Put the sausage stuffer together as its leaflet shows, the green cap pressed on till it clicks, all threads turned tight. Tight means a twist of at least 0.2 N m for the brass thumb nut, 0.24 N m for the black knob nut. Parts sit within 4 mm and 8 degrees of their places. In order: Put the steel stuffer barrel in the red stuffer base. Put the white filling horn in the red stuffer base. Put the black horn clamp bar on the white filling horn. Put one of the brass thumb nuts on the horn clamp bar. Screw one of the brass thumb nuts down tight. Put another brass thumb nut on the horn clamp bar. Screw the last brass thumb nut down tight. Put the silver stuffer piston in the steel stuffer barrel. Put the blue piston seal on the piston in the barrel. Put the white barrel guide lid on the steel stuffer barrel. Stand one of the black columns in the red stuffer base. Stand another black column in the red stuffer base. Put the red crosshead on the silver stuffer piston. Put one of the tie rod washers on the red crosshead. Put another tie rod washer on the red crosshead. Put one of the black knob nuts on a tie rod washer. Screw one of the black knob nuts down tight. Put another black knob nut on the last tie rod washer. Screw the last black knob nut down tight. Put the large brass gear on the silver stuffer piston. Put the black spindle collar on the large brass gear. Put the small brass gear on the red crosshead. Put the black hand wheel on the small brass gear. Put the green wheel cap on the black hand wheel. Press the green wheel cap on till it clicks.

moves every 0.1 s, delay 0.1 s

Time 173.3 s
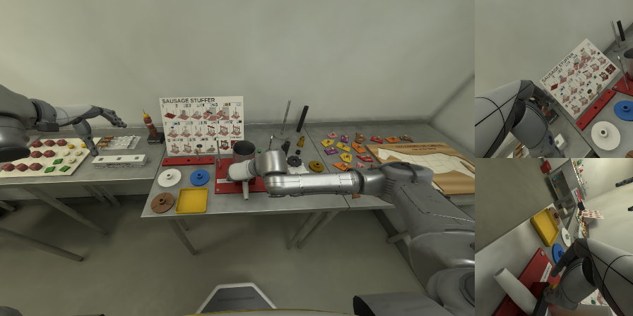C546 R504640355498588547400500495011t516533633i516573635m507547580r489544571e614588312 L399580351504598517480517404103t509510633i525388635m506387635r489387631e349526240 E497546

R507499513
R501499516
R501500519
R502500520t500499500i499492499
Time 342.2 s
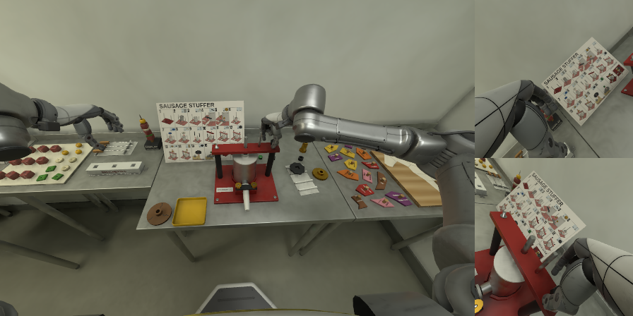C546 R533603370500600500451500587019t515527634i516577635m507547580r489544571e628564309 L399581352504598517479517404060t512487634i525411635m507411636r489410632e350525241 E497546

R521499496t500496500
R519499506
R520500511
R522501511i499491499
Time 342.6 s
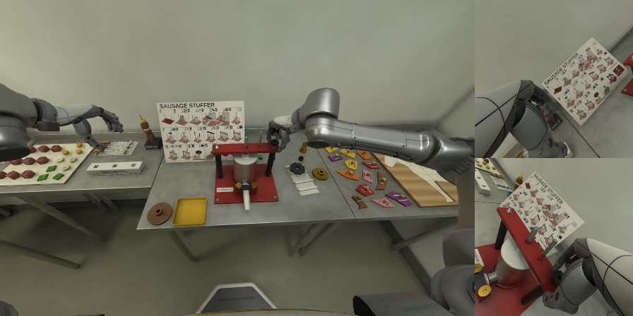C546 R539602369500600500450500586025t514525634i518587636m506547580r489544571e632562305 L399580352504598517479518404060t512487634i525411635m507411636r489410632e349525242 E497546

R520501510i499487499
R505499518i500487498
R488498525i499494499e480502522
R480499516i500501500
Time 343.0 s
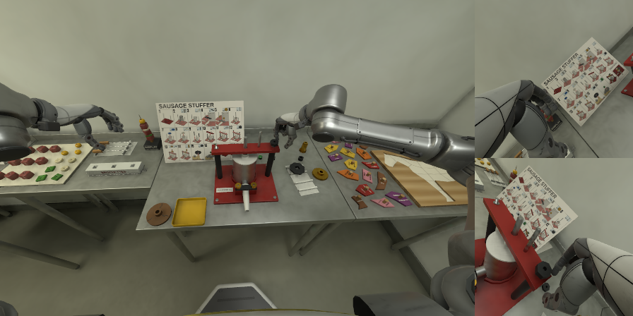C546 R542603376500600500450500587020t514525634i516574635m507547580r489544571e628561308 L399580352503598517479517404060t512487634i525411635m507411636r489410632e348524241 E497546

R481500501i500503501
R484500491i500503501
R483499487t501504500
R481499488t502510500
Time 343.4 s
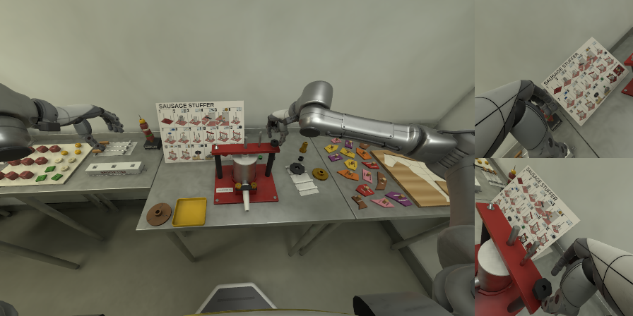C546 R536603376500600500450501587030t513515634i516577636m507547580r489544571e625563311 L399580352504598517479517404060t512487634i525411635m507411636r489410632e348524241 E497546

R482499489t502512500
R495499480t502514499
R511500472t502512499
R520500481t500502500
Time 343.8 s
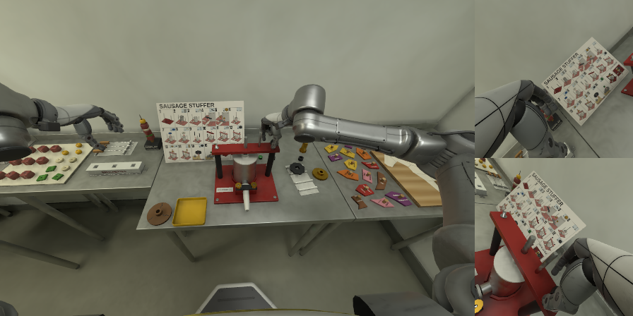C546 R533603370500600500451500587019t515527634i516577636m507547580r489544571e628564309 L399581352504598517479517404060t512487634i525411635m507411636r489410632e349525241 E497546

R521499497t500496500
R518499507
R520500511
R522500511i499491498
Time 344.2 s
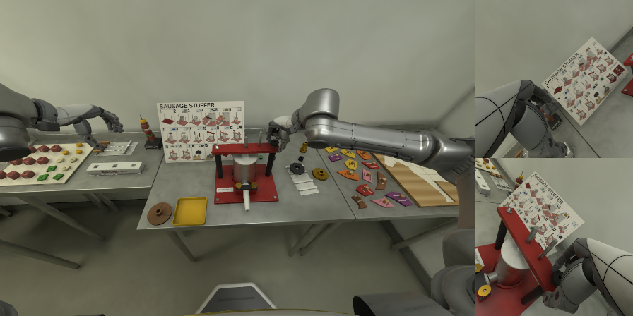C546 R539603369500600500450500586025t514525634i518586637m506547580r489544571e632562305 L399581352504598517479517404060t512487634i525411635m507411636r489410632e349525242 E497546

R520500510i499487498
R505499518i500487498
R488499525i500495499
R480499517i500501500
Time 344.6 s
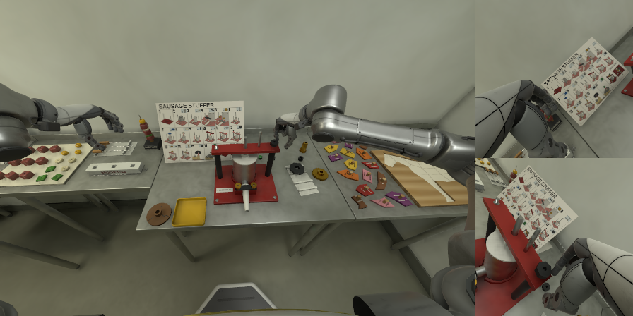C546 R542603376500600500450500587020t514525634i516574635m507547580r489544571e628562308 L399580352503598517479517404060t512487634i525411635m507411636r489410632e348525241 E497546

R481499501i500503501
R484499491
R483499487e493502507
R480499488t502509499
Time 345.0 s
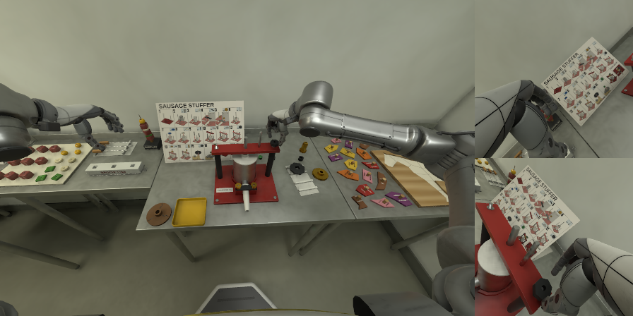C546 R536603377500600500450501587030t513515635i517577635m507547580r489544571e625563311 L399580352504599517479517404060t512487634i525411635m507411636r489410632e348525241 E497546

R481499488t502512499
R495499480t502514499
R512500473t502512499
R520500481t500501500
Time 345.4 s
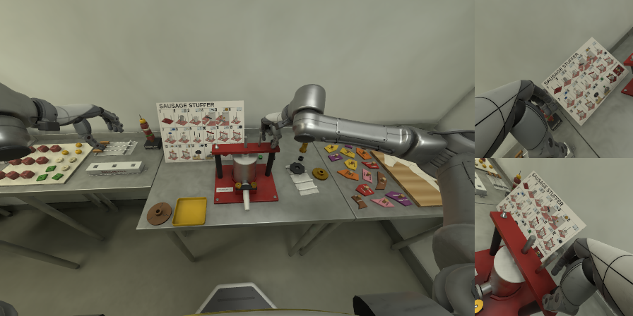C546 R533603370500600500451500587019t515527634i517577635m507547580r489544571e628563309 L399581352504598517479517404060t512487634i525411635m507411636r489410632e350525241 E497546

R520499496t500497500
R518499506t499495501
R520500511
R523500511i499491499
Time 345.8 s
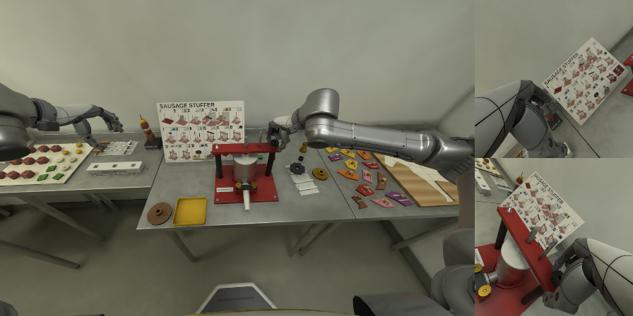C546 R539602369500600500450500586026t514525634i518586636m506547580r489544571e632561305 L399580352504598517479518404060t512487634i525411635m507411636r489410632e349525242 E497546

R520500510i498487499
R505499518i499487498
R488499525i499494499
R481499517i500501500
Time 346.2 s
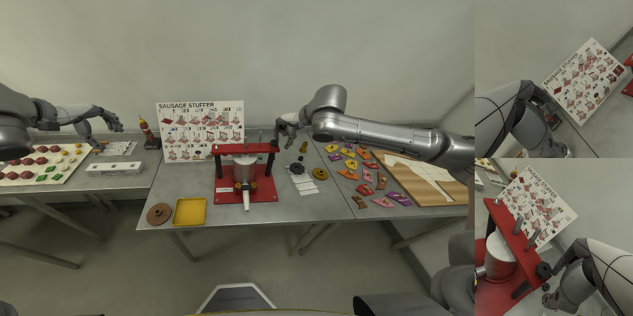C546 R542603376500600500450500587020t514524635i516574635m507547580r489544571e628562308 L399580352503598517479517404060t512487634i525411635m507411636r489410632e348524241 E497546

R481500501i500503501
R483499491
R483499487t501504499
R481499488t502510499
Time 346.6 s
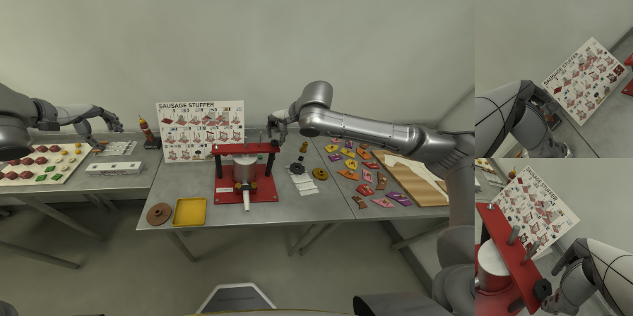C546 R536603376500600500450501587031t513515635i516577636m507547580r489544571e625563311 L399580352504598517479517404060t512487634i525411635m507411636r489410632e348524241 E497546

R482499488t502513499
R495499480t502514498
R512500473t502512498e517495484
R520499482t500501500
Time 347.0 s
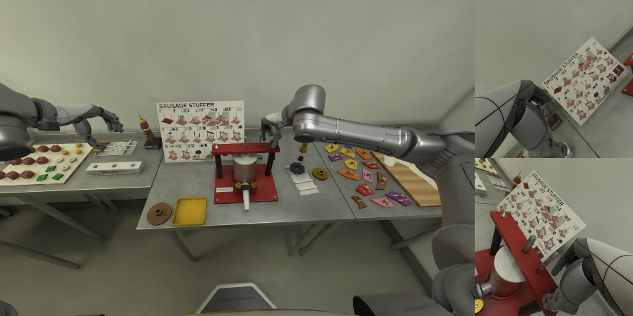C546 R533603370500600500451500587018t515527634i516577636m507547580r489544571e628563309 L399581352504598517479517404060t512487634i525411635m507411636r489410632e350524241 E497546

R520499497t499496501
R518499506
R520500511
R523501511i499491498
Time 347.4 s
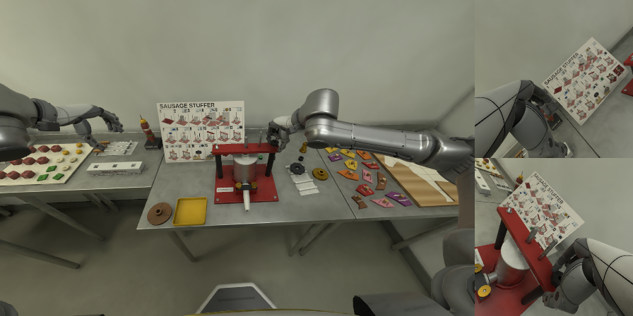C546 R539603369500600500450500586025t514525634i517586637m506547580r489544571e632561305 L399581352504598517479517404060t512487634i525411635m507411636r489410632e349525242 E497546

R520500510t500499500i499488498
R505499517i500488498
R489499526i500496500
R487500521i500501501
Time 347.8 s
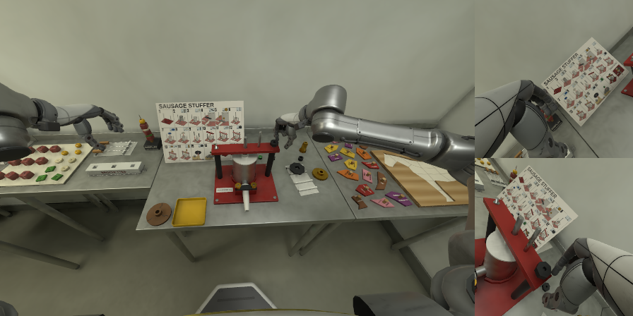C546 R542603376500600500450500587020t514524634i516575635m507547580r489544571e628562308 L399580352503598517479517404060t512487634i525411635m507411636r489410632e348525241 E497546

hold
R500499500
hold
hold
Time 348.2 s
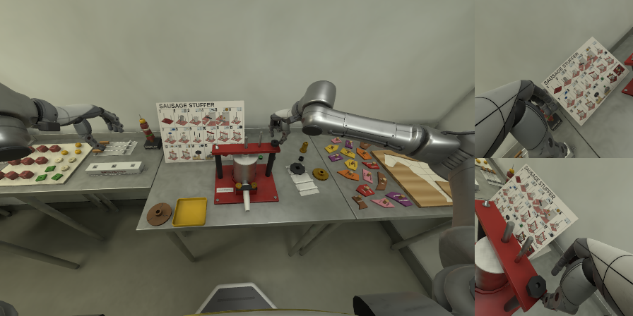C546 R541603380500600500451500587021t514524634i516577636m507547580r489544571e628562309 L399581352504598517479517404060t512487634i525411635m507411636r489410632e349524241 E497546

hold
hold
hold
R501499499
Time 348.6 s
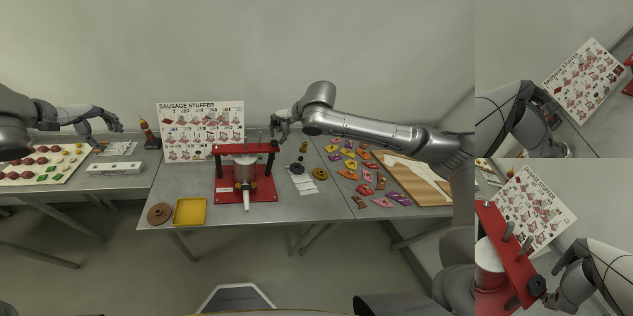C546 R541603380500600500451500587021t514524634i516577636m507547580r489544571e628562309 L399580352504598517479517404060t512487634i525411635m507411636r489410632e349525241 E497546

hold
hold
hold
R494500495
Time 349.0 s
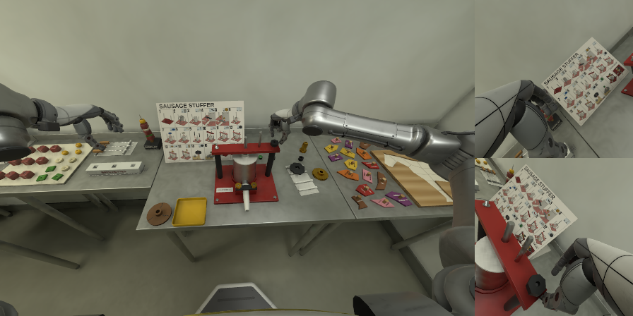C546 R541603380500600500451500587021t514524634i516577636m507547580r489544571e628562309 L399580352504598517479517404060t512487634i525411635m507411636r489410632e349525241 E497546

R487500491
R484499490
R482499489
R480499488t501508499
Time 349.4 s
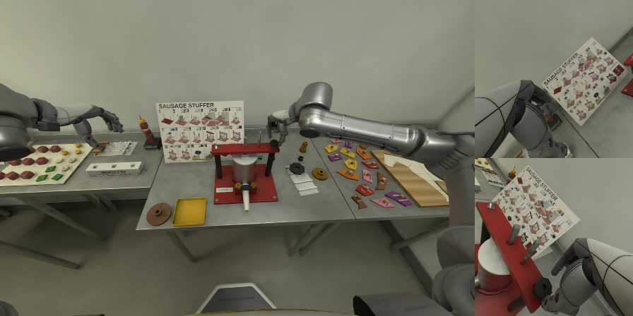C546 R536603377500600500451500587030t513516635i516577636m507547580r489544571e625563311 L399580352504598517479517404060t512487634i525411635m507411636r489410632e348525241 E497546

R482499488t502512499
R495499479t502514499
R512499472t502512499
R520499482t500502500e517492484
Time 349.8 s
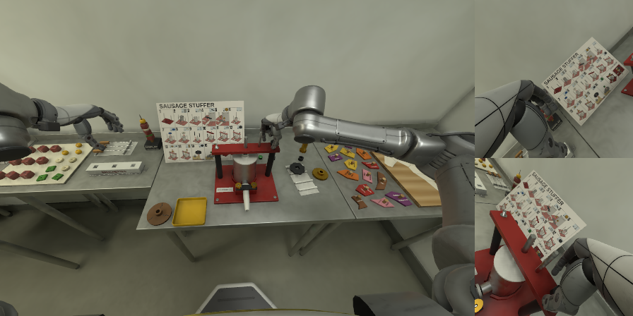C546 R533603369500600500451500587019t515527634i516577636m507547580r489544571e628564309 L399581352504598517479517404060t512487634i525411635m507411636r489410632e349525241 E497546

R520499497t499497500
R518499507
R521500511
R523500511t500499500i499491498
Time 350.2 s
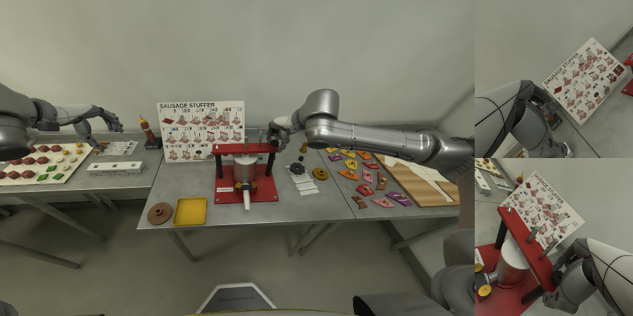C546 R539603369500600500450500586025t514525634i517586637m506547580r489544571e633561305 L399580352504598517479517404060t512487634i525411635m507411636r489410632e350525242 E497546

R520500510t500499500i499487498
R505499518i500488498
R488499525i500496499
R480499516i500501500
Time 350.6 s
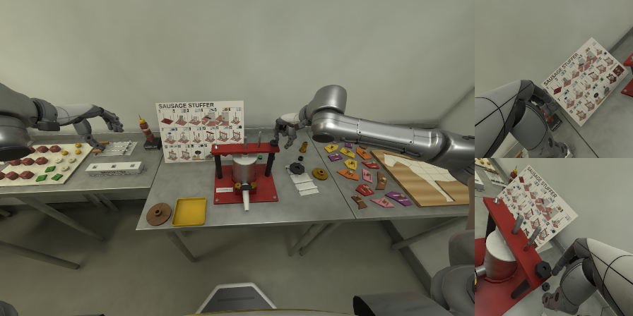C546 R541603378500600500450500587020t514524634i516574634m507547580r489544571e629561308 L399580352503598517479517404060t512487634i525411635m507411636r489410632e348525242 E497546

R481500501i500503501
R484499491
R483499487
R481499488t502509499
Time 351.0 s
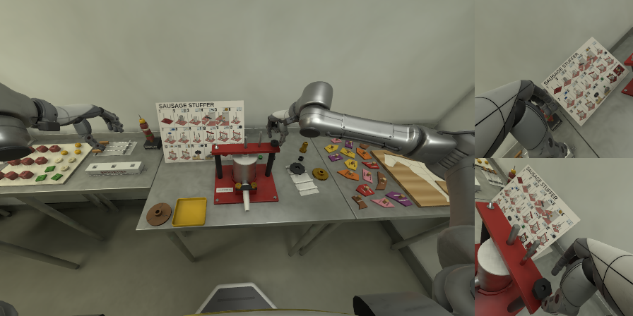C546 R536603377500600500450501587031t513515634i516577635m507547580r489544571e625563311 L399580352504598517479517404060t512487634i525411635m507411636r489410632e348524241 E497546

R482499488t502512499
R495499480t502514499
R512500473t502512499
R520499481t500501500
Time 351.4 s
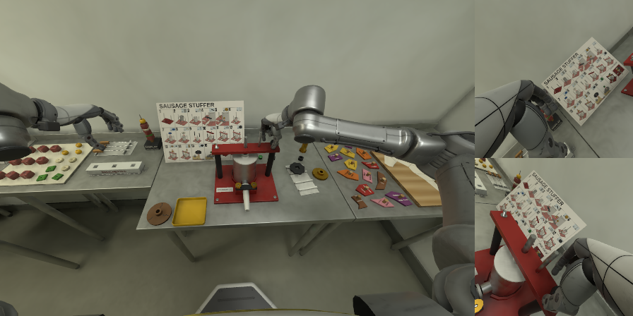C546 R533603370501600500451500587019t515527634i516577635m507547580r489544571e628564309 L399581352504598517479517404060t512487634i525411635m507411636r489410632e350525241 E497546

R520499496t499497500
R518499507t499496501
R520500511
R523501511i499490499
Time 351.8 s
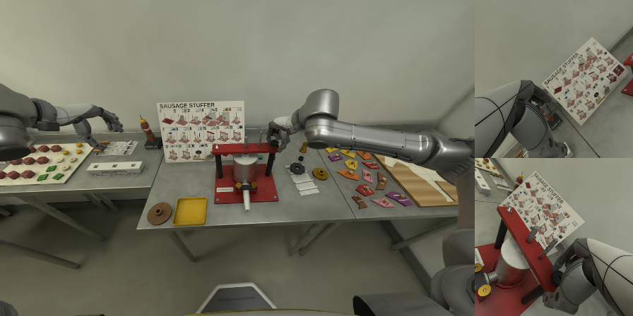C546 R539603369500600500450500586025t514525634i517586636m506547580r489544571e632562305 L399580352504598517479517404060t512487634i525411635m507411636r489410632e349525242 E497546

R520500510t500499500i499487499
R505499517i500487499e493497509
R488498525i500496500
R481499517i500502500
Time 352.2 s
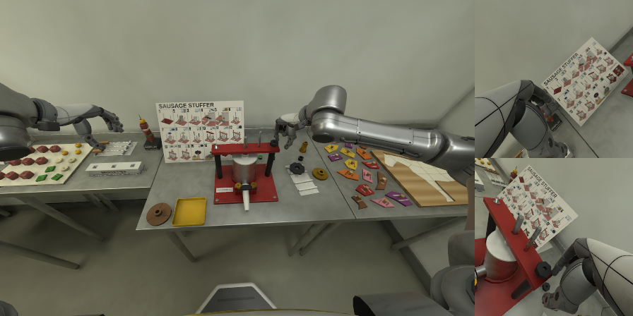C546 R542603376500600500450500587020t514524634i516574635m507547580r489544571e629561308 L399580352503598517479517404060t512487634i525411635m507411636r489410632e348524241 E497546

R481500501
R484499491
R483499487
R481499488t502509499
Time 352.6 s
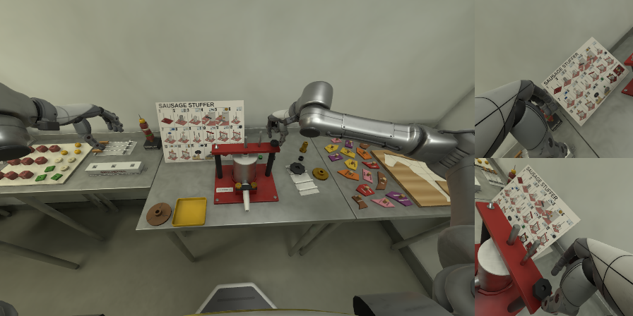C546 R536603377500600500450501587030t513515635i516576635m507547580r489544571e625562311 L399580352504598517479517404060t512487634i525411635m507411636r489410632e348524241 E497546

R482499488t502513499
R495500480t503514498
R511500472t502512498
R520500481t500502500
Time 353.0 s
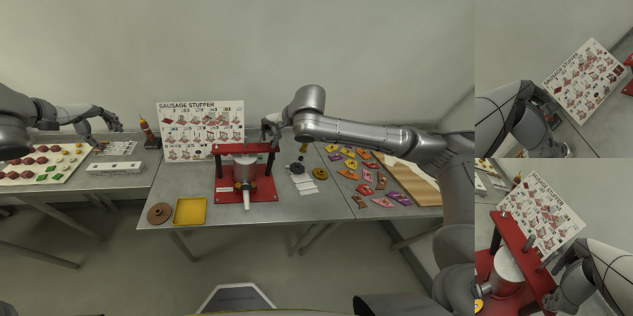C546 R533603370500600500451500587018t515527633i516577635m507547580r489544571e628563309 L399580352504598517479517404060t512487634i525411635m507411636r489410632e350524241 E497546

R521499497t500497501
R519499507t499495501
R520500511
R522501510i499491499
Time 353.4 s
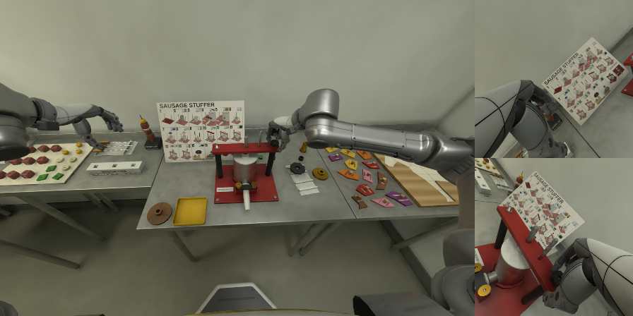C546 R539603369500600500450500587025t514525634i518586636m506547580r489544571e632562305 L399580352504598517479517404060t512487634i525411635m507411636r489410632e350525242 E497546

R520500509i499487499
R506499518i500488498
R488498526i500495499
R480499517i500501500
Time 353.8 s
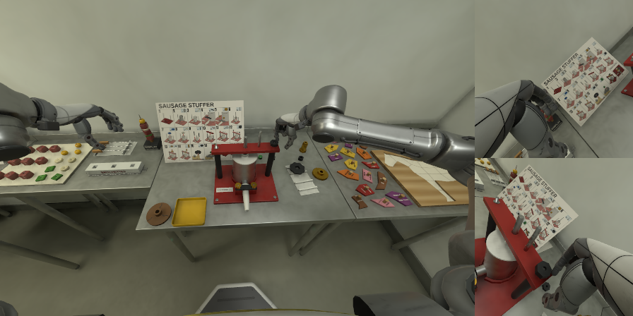C546 R541603378500600500450500587020t514524634i516574635m507547580r489544571e628562308 L399580352503598517479517404060t512487634i525411635m507411636r489410632e348524242 E497546

R481500501i500503501
R484499491
R483499487t501504500
R481499487t502510499e491503508
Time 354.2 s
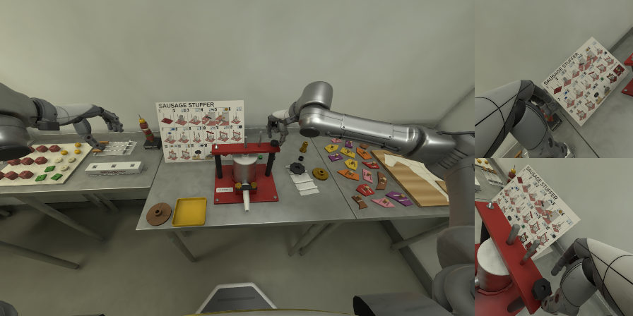C546 R536603377500600500450501587031t513515635i517577635m507547580r489544571e625563311 L399580352504599517479517404060t512487634i525411635m507411636r489410632e348524241 E497546

R482499487t502513499
R495499480t502514499
R511500473t502512499
R520499482t500501500
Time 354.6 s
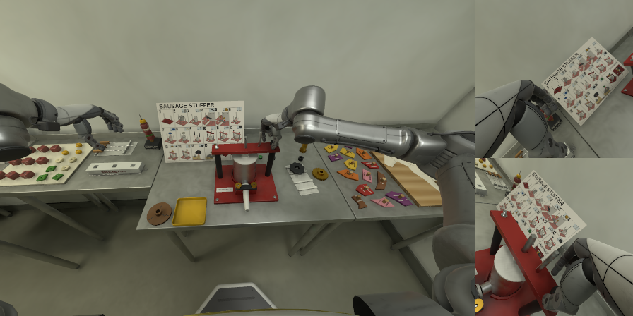C546 R533603370500600500451500587019t515527634i517577636m507547580r489544571e628564309 L399581352504598517479517404060t512487634i525411635m507411636r489410632e350525241 E497546

R521499497t499496500
R519500506
R520500510
R523501511i499491499
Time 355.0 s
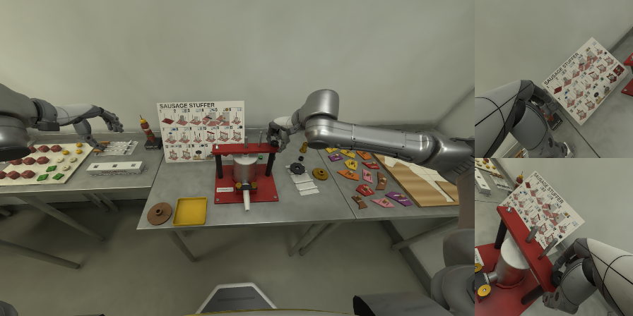C546 R539603369500600500450500586026t514525634i518586636m506547580r489544571e632562305 L399581352504598517479517404060t512487634i525411635m507411636r489410632e350525242 E497546

R521501511i499487498
R506500518i499487498
R488498525i499494499
R480499516i499501500
